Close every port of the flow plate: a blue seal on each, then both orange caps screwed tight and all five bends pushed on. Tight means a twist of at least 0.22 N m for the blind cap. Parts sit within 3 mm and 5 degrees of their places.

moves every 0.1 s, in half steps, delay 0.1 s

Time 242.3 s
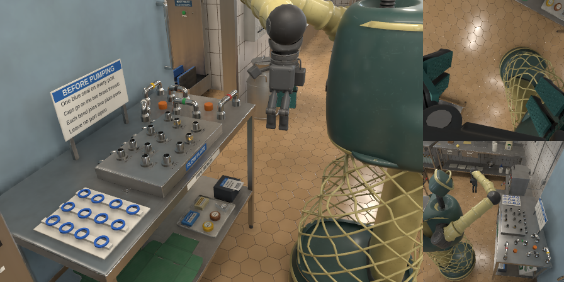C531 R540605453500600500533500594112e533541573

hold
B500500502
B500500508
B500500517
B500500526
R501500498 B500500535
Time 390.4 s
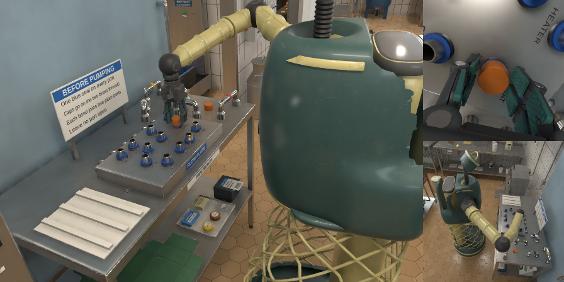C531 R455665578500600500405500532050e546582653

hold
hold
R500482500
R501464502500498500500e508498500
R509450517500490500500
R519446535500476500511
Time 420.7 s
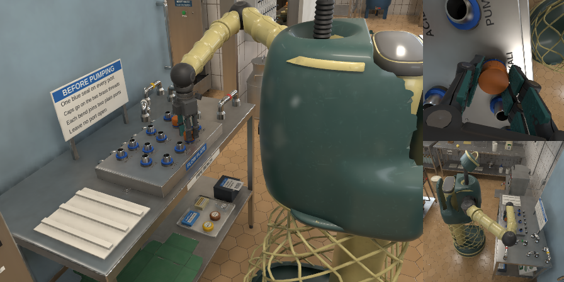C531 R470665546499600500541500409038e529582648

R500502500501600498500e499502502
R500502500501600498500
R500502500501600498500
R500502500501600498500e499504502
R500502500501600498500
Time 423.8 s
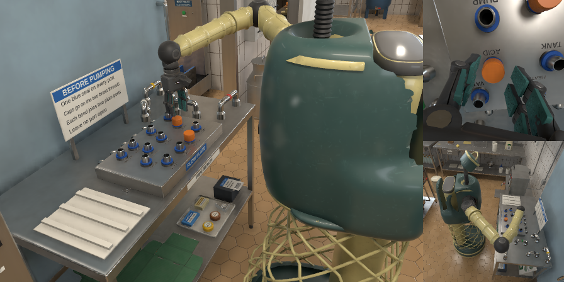C531 R454654583501600500431500428049e550583655

R456500600500444500500e519510506
R458500600500444500500e513508504
R455500601501444502500
R456502600501444502500
R456502600502444501500
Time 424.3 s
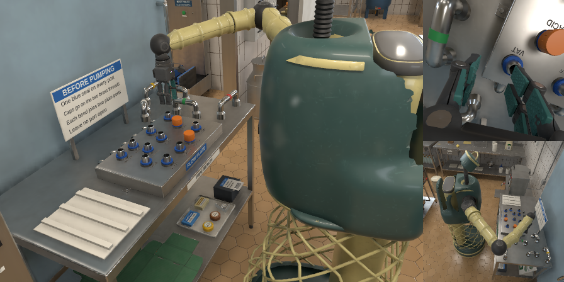C531 R444653607501600499472499404049e554585656

R456500600502444501500
R456498600502442501500
R456498598502444501500
R455500597501444502500e478508496
R455500597501444502500e475510495
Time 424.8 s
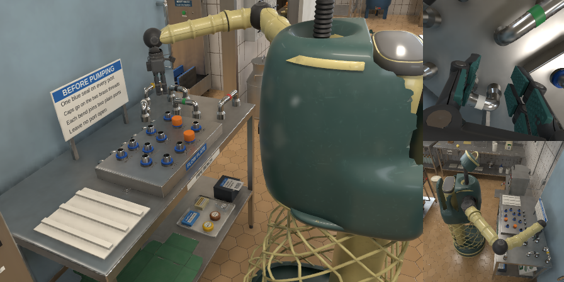C531 R432654635501600499525499403049e550585655

R456500600502444501500
R454498599502444501500
R455500597502444501500
R455500597501442502500
R458500592503444503500
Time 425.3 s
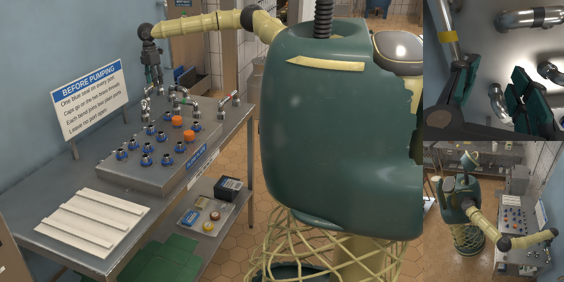C531 R421654662501600499570498428049e540587652

R464500579504450501500
R475510551502468501500
R484518525
R493514508504498501500
hold
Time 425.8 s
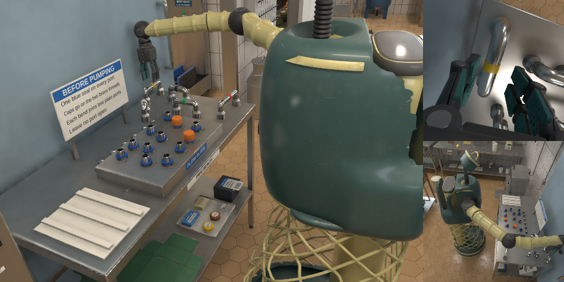C531 R413656681501600499590499457049e528589649

R497498495
hold
R501498498
hold
R502498499
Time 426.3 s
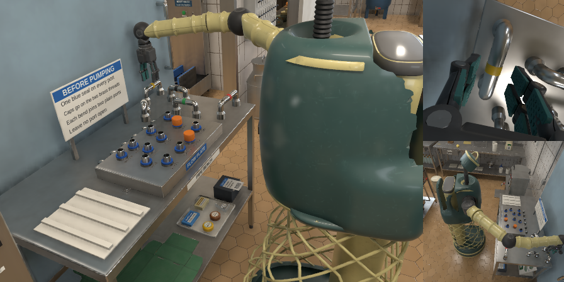C531 R413657681500600500591500458049e528589649

hold
hold
hold
R501502498
R501508498
R501512496500498500500
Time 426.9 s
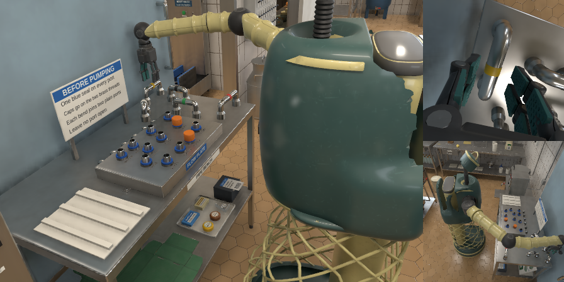C531 R413658681500600500591500458049e528589649

R499514496
R499518498
R498524499
R501532498
R501534498
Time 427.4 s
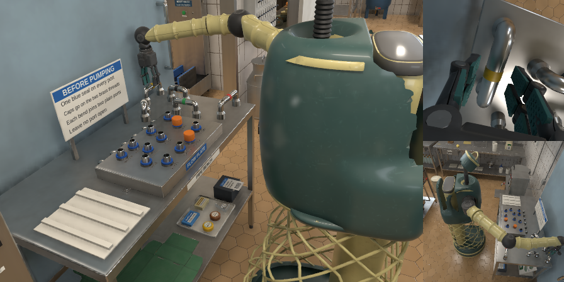C531 R413663681500600500591500458049e528591649

R502528499
R501518498
hold
hold
R501498498500500500467
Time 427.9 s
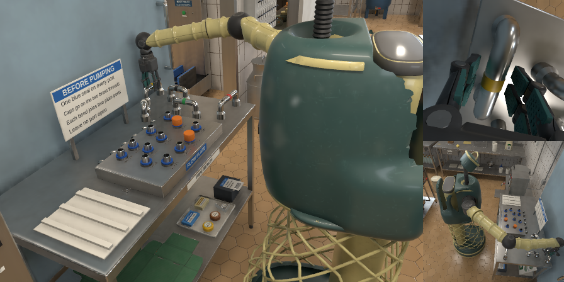C531 R413669681500600500591500458049e528593649

hold
hold
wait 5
R499498498
hold
hold
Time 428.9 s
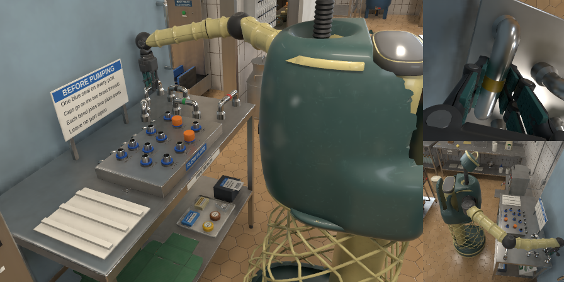C531 R413669681501600500591499458027e527593648

R499482498
R499464498e506492502
R501430498e508482502
R501404496
R501390490
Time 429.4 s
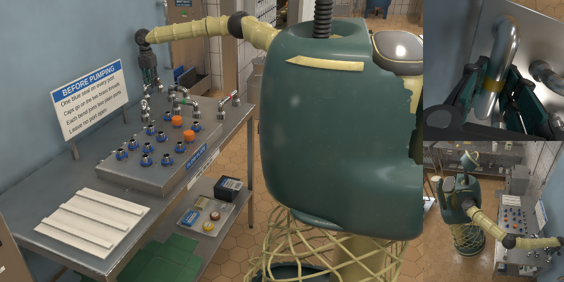C531 R413662681501600500591499458027e528591649

R502394478
R511420449
R519452420
R525476403
R525488395498502499500
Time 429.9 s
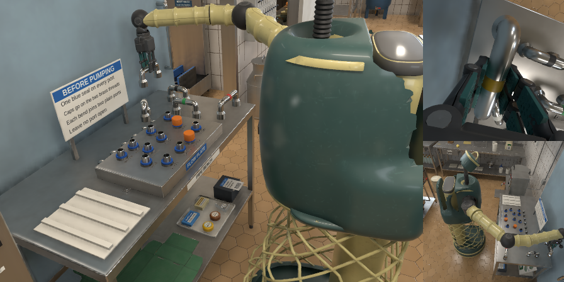C531 R415641671500600501591500458027e534583650

R525496395
R524494397e527504508
R524494397
R527496393
R525496393498502499500
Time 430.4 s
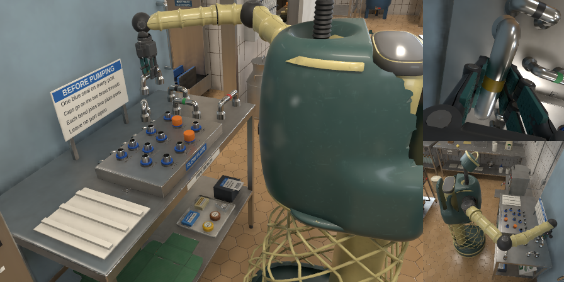C531 R422640641500600501590500457027e542582652

R525496393
R525494395
R525494395
R525496395e490498497
R525496393e485500495
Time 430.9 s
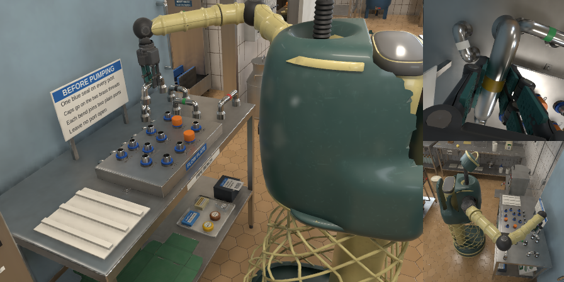C531 R428640616500600500590500457027e543580652

R525496393500502500500
R523496394
R523504400
R522512411
R513522441
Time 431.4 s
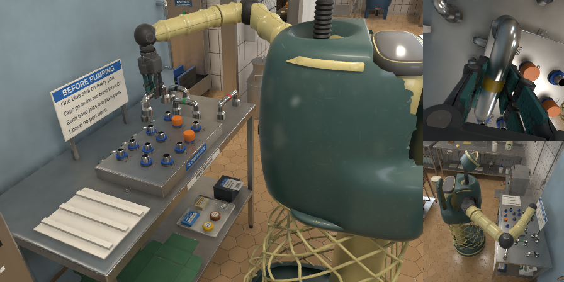C531 R435641586500600501590500456027e536578650

R506526473
R502518492
R499504496
hold
hold
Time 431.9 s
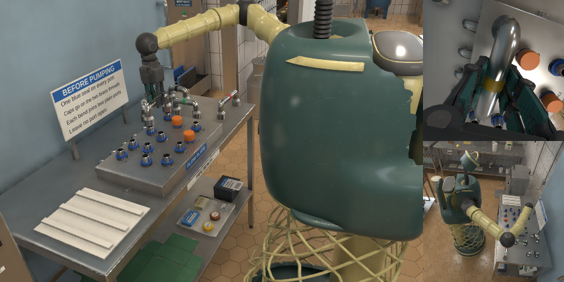C531 R436646580500600500590500456027e534579649

R500500500
R499506502
R499512502e499514502
R500516500
R501518498
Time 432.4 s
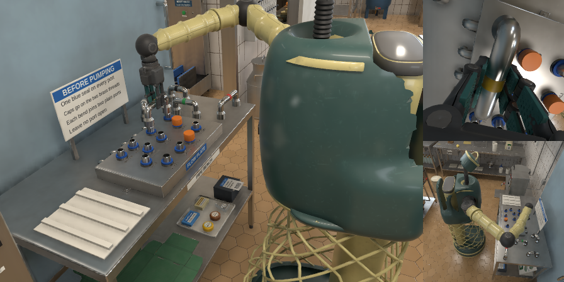C531 R436647580500600500590500456027e534580650

R501518498
R498518499
R500514500
R500510500
R499508498
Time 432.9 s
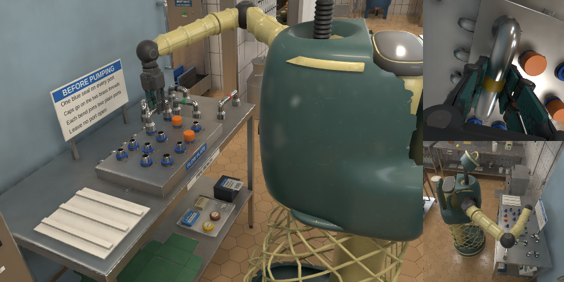C531 R436653580501600500590499456027e533582650

hold
hold
R498502499
R499500498500500500519
hold
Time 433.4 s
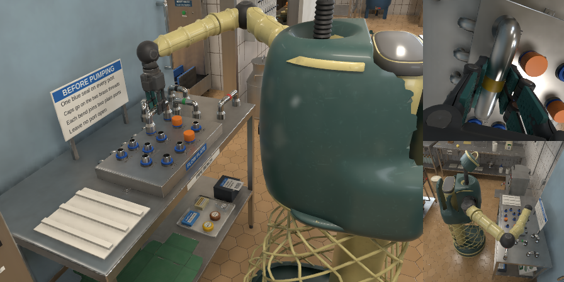C531 R436653580501600500590499456027e533582650

hold
R502500501
hold
hold
hold
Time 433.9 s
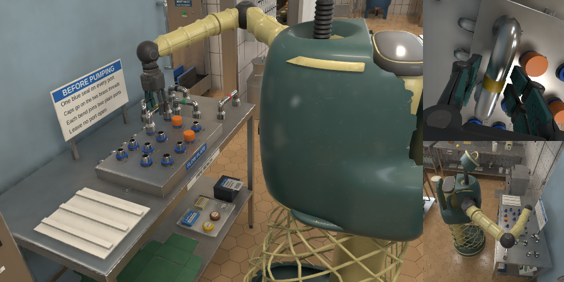C531 R436653581501600500590499456046e533582650

R501482498
R502464501
R507440512
R513428527500506500504
R517444534500526500500
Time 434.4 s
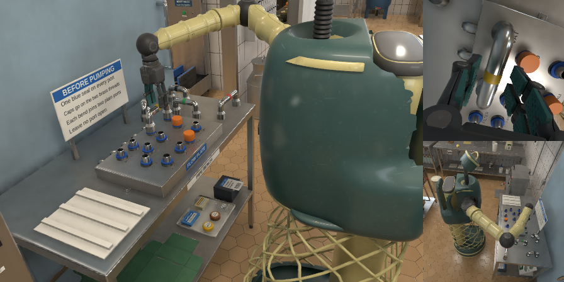C531 R437644582500600500589500455046e535580650

R519472535500550500500e533500510
R519492541500560500500e542508514
R525498555500562500500e550510515
R534500562502564499500e558512517
R534498562502564499500
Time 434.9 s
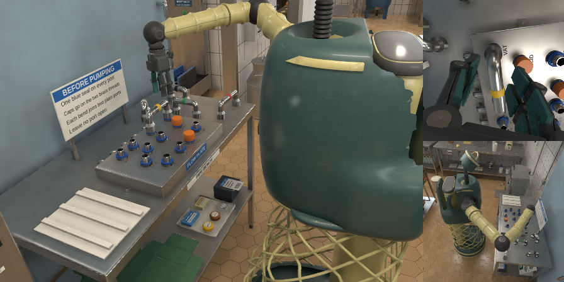C531 R444638597500600500553500416050e550580654

R530500561500562500500
R530500561500560500500
R533500564501560498500
R533498564502562499500
R532498562502562501500
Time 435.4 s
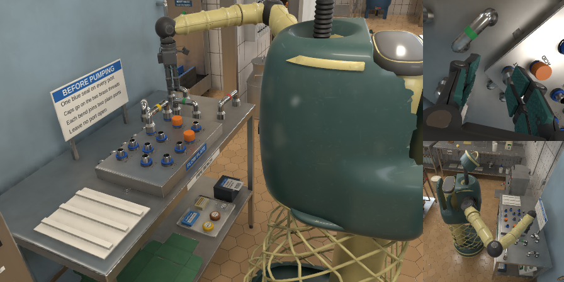C531 R452639612500600499504499400050e562582656

R531502557502560501500
R527512550501556498500
R521526542501546498500
R513556527502528501500
R507580512e508528502
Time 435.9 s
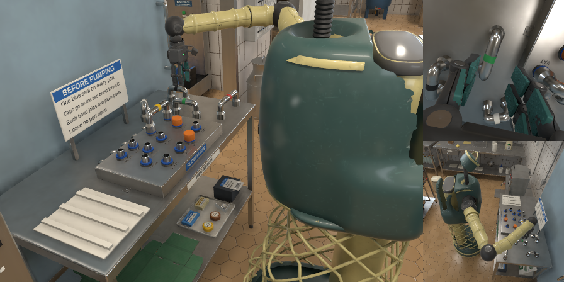C531 R459645626500600500454500411050e576587658

R503572503
R502550501
R501520498
hold
hold
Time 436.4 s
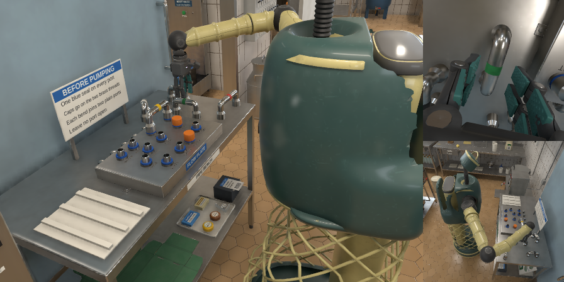C531 R460656627500600500454500411050e576590658

hold
R499504498
R497510497
R497512497500498500500
R500514500
R502520501
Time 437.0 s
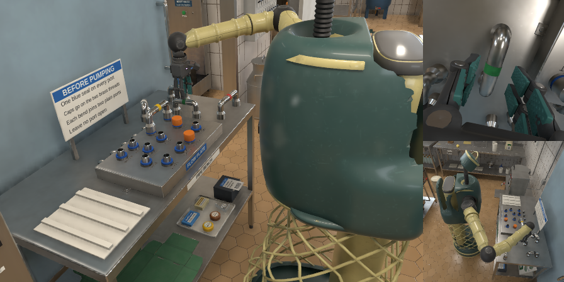C531 R459659627500600500455500411050e575591658

R502526499
R501534498
R499536498500500500500
R500528500
R502518501
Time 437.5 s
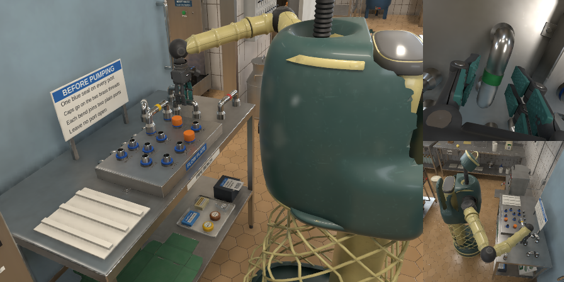C531 R460666627500600500455500411050e575592658

R501508498
hold
hold
R501498498500500500466
hold
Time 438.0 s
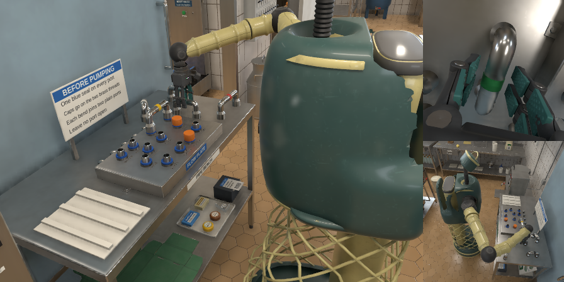C531 R460669627500600500455500411050e574592658

hold
hold
hold
hold
R500482500
R500462500
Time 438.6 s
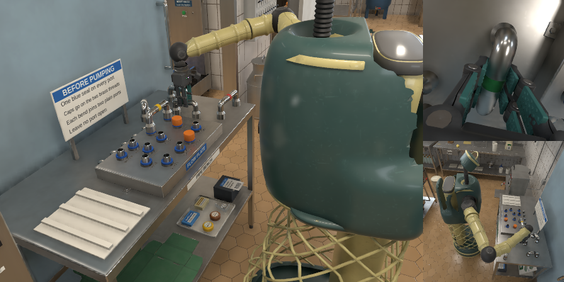C531 R460669627500600500455500411027e574592658

R499428498
R499400498
R499386498
R497382497
R498386493
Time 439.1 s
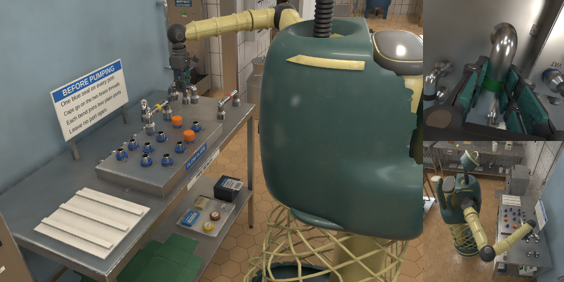C531 R460646627500600500455500411027e576588658

R494390486e482480497
R484414456e464478496
R472440425e448468493
R464468402
R463486393
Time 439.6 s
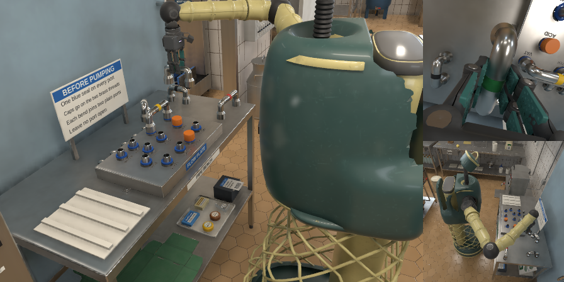C531 R455625613500600500455500411027e566580656

R463494391
R463496393
R463498393e417474477
R465496394e418480476
R465496394
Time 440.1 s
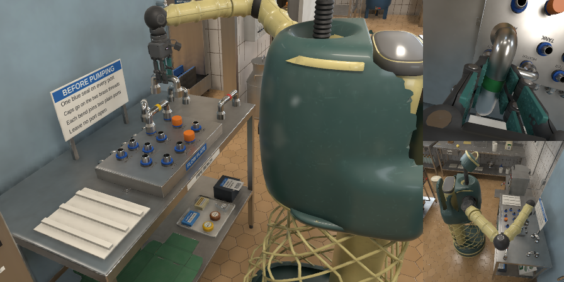C531 R445625588501600501455501411027e549573653

R463496393
R462496391
R463496393e412478457
R465498394
R465498394
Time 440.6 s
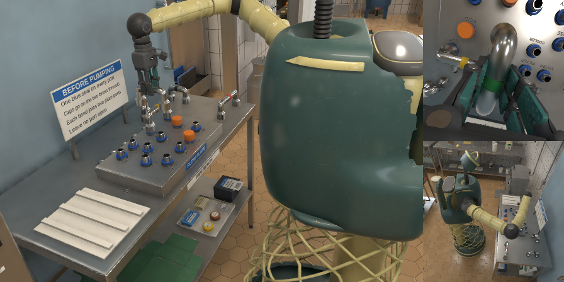C531 R434625557501600500455501411027e520565640

R465496394
R463496393e416486440
R463496393
R464500396
R468516405499498502500
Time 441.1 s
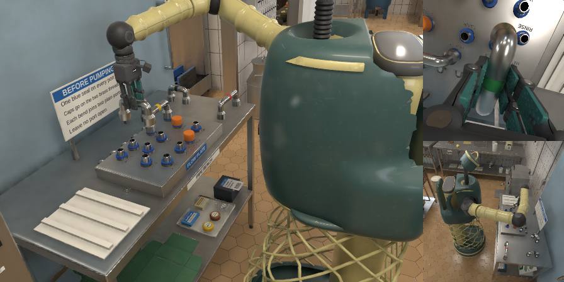C531 R424625529501600501455501411027e497559623

R472540419
R483568453e455534470
R494588484
R500574500
R502548501
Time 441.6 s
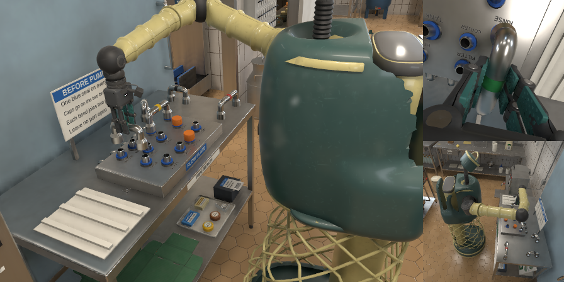C531 R420641517500600500456501410027e487565616

R502520499
hold
R501496502
hold
hold
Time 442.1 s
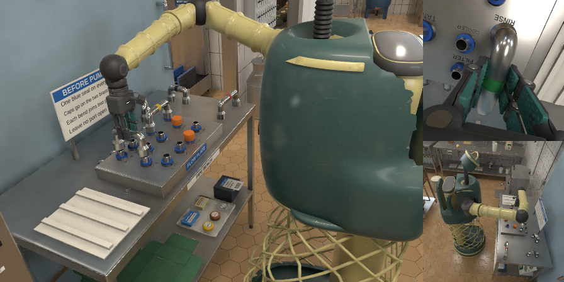C531 R420645517500600500456500410027e486568616

hold
R500502500
R502508501
R502514501
R502516501
R501518498
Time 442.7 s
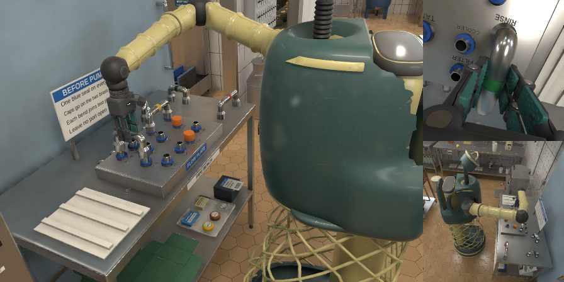C531 R420648518500600500456500410027e486568616

R501520498
R500518500
R500514500
R501510498
R501508498
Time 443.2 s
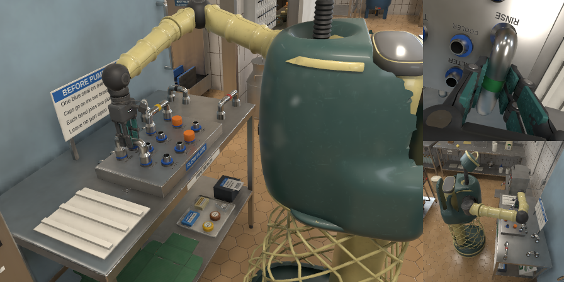C531 R420653518500600500456500410027e485571616

hold
hold
R501504498
R501502498500498500519
R501500498
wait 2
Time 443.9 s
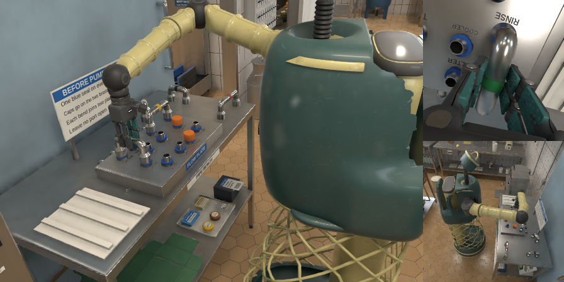C531 R420653517500600500456500410039e485571616

R502500501
Re499508502
hold
hold
hold
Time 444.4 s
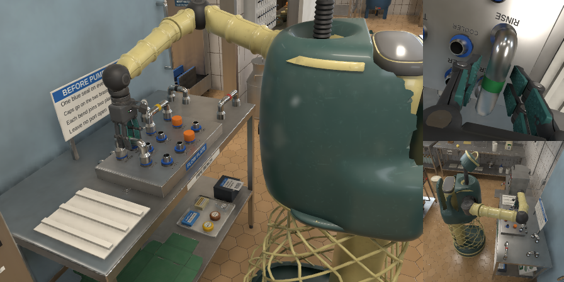C531 R420653517500600500457500410046e485572616

hold
hold
R500500500
hold
R500500500
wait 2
R500484500
R500462500
R499428502
R502410513500502500504
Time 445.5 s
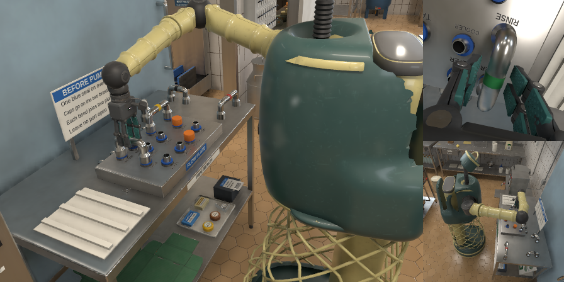C531 R420648518500600500457500410046e486567617

R508422544e541472531
R514448579e558492551
R516474601e569504562
R518492608e573510563
R518500610e572516559
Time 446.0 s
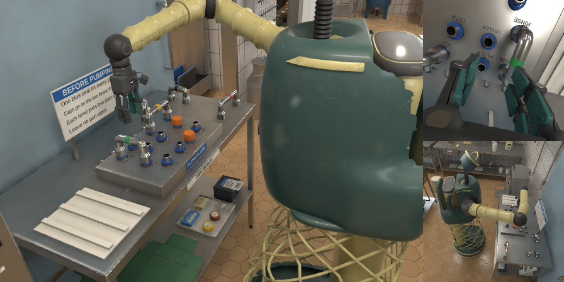C531 R423633533500600500456500410050e498564626

R518500610e577518558
R519500612e576516552
R520500614e576518547
R520500610e575518543
R518500608e572518538
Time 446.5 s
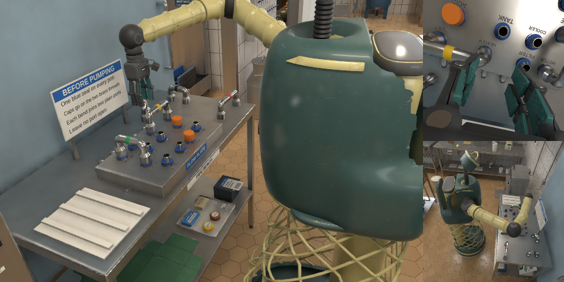C531 R429633566500600499456499410050e524570643

R518500610e573520536
R518500608e568518531
R518500608502502499500e565520528
R518498610
R518500608
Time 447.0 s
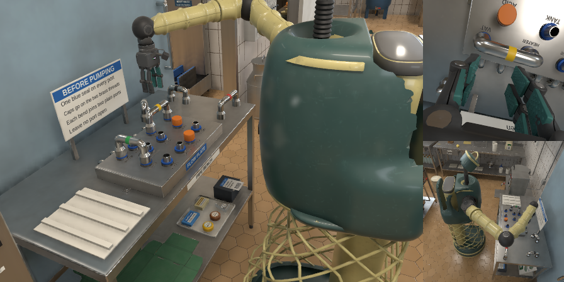C531 R434633596500600500455500411050e543575652

R520500610
R520500608
R518498608
R518498610
R518498608502502501500e541522510
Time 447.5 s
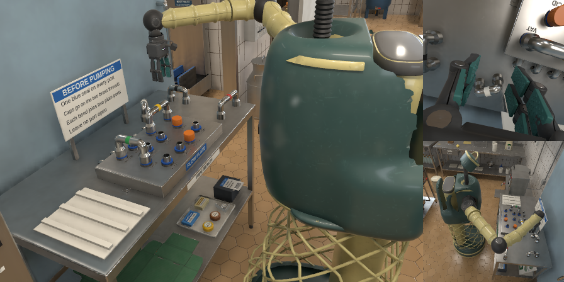C531 R440633626500600500455500411050e557579655

R518500608
R518500608
R518498608
R517502605
R515528590
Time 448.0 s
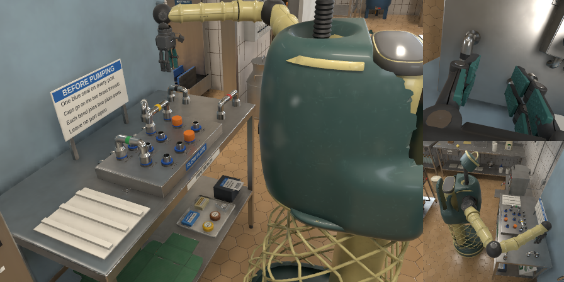C531 R445633655500600500454500411050e566583657

R512558566
R504584535
R501596511
R501576498
R501550496
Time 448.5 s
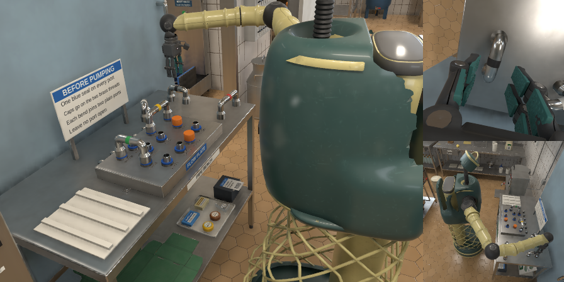C531 R447650668500600500454500411050e567587657

R500522494
hold
hold
R499498498
hold
